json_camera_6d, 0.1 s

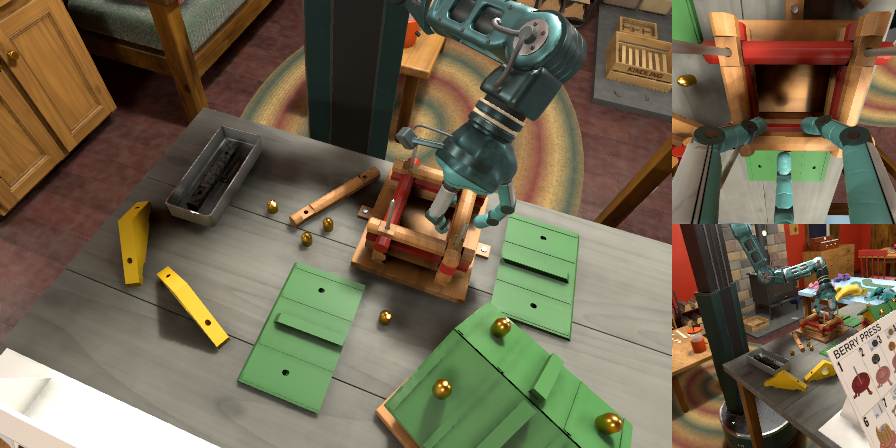R 180 -15 622, 3 59 81, 78 -52 35, 47, tips 0 -32 152, 28 16 152, -28 16 152. Base. Camera 590, 2 -57 -82
{"arm": {"position": [0.180, -0.015, 0.622], "rotation": [-0.628, -0.616, 0.475, 0.778, -0.519, 0.355], "gripper": 0.047, "thumb": [0.000, -0.032, 0.152], "index": [0.028, 0.016, 0.152], "middle": [-0.028, 0.016, 0.152]}, "base": [0.000, 0.000, 0.000]}

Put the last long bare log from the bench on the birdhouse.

{"arm": {"position": [0.169, -0.038, 0.598], "rotation": [-0.608, -0.634, 0.478, 0.794, -0.497, 0.351], "gripper": 0.047, "thumb": [0.000, -0.032, 0.153], "index": [0.027, 0.016, 0.152], "middle": [-0.028, 0.016, 0.152]}, "base": [0.000, 0.000, 0.000]}
